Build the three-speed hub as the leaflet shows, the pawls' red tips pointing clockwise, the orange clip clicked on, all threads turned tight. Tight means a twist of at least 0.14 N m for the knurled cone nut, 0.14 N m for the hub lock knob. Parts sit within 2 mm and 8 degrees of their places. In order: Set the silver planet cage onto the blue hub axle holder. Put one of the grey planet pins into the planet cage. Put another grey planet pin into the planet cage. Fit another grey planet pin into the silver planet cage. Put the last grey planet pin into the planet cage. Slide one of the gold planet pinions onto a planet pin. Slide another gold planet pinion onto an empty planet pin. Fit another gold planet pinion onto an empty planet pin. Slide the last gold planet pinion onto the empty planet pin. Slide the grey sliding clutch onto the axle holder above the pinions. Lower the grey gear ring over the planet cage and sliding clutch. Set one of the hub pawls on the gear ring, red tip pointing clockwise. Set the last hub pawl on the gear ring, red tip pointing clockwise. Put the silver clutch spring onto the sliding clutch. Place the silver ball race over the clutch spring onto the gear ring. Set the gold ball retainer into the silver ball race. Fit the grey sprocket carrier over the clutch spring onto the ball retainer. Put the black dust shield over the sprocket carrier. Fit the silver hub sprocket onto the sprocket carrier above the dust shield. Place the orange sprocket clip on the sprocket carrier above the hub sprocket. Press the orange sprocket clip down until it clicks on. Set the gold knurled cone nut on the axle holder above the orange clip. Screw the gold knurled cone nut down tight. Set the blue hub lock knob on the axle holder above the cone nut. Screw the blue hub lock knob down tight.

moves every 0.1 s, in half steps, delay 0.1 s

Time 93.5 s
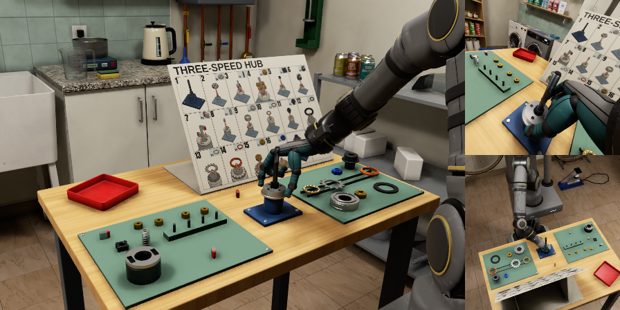C521 R522593448470590469427499568036t513506604i512573605m505537561e570509383

R506470508
R505482504
R502494501501500498500
hold
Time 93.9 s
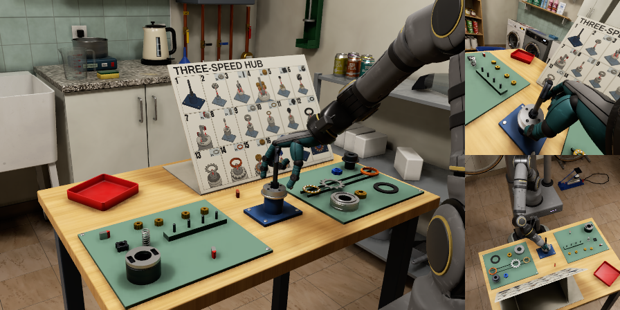C521 R523590449471591471427498569036t513506604i512573605m505536562e570508381

hold
hold
hold
R499480502t500505500i501496500
R499456502t500511500i501490500
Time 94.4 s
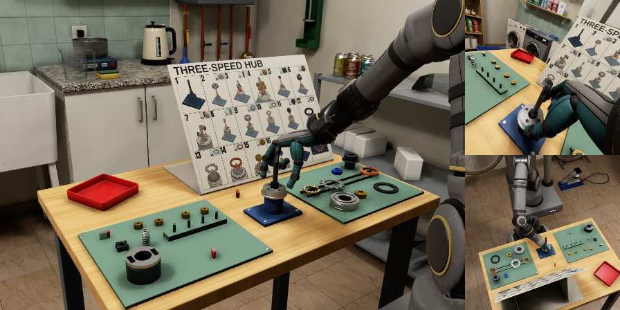C521 R523589449471591472427498569035t513507604i512572605m505536562e569507380

R499424502t500512500i500489500
R498402499t500511500i500488500
R493392496505502494500t500509500i500488500
R488396492509504489500t500509500i500494500
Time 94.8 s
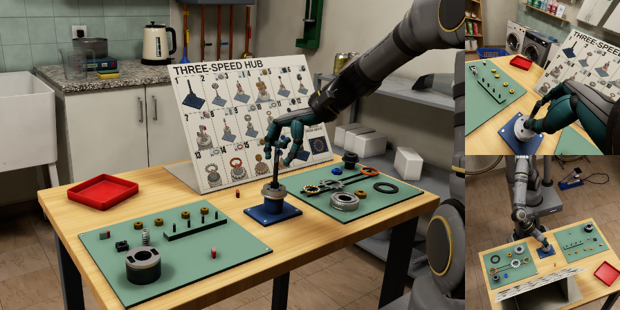C521 R522574448472592472428498569015t513520605i513558606m505536562e569504373

R478416489515506486500t500503500i500494500
R470442485515506486500t500504500
R462476480516506485500t500500499i500497499
R454508477516506482500t500502499i500497499m500500499
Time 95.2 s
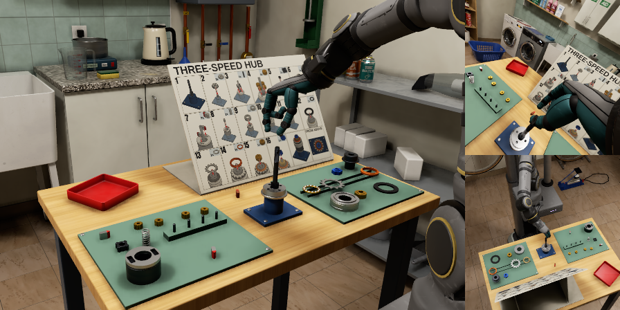C521 R519562447478596481430498571008t513524605i513553606m505536562e567502366

R445538472520508477500t500501500m500500501
R439556469523510473500i500498500m500500499
R437566469526512470500t500501500
R438572468526512467500m500500498
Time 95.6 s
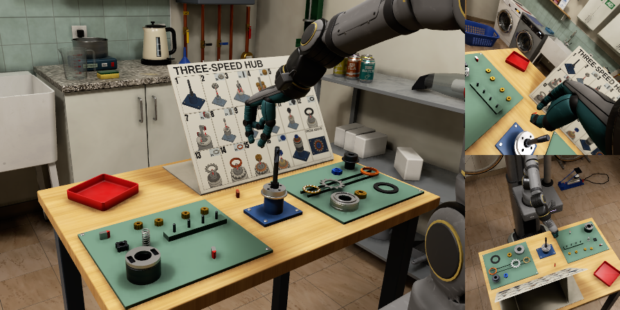C521 R510569442492599493433500575005t513526604i513550605m505536562e566501360

R439574469526510467500t500501500i500502500m500500501
R441576471526510470500
R442578472526510470500
R446580474525510471500
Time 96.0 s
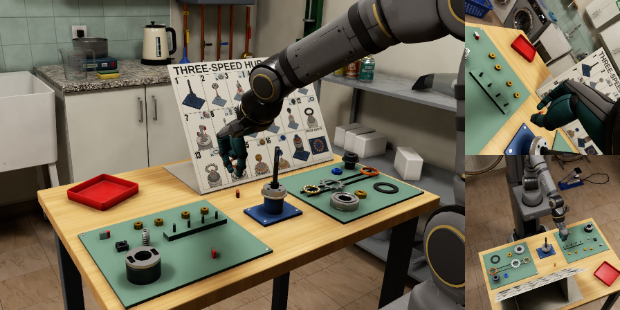C521 R499584436514599510439501579005t513527604i513551605m505536562e560502364

R456572481521508476500
R468558488516506482500
R483534496512504489500
R493516499
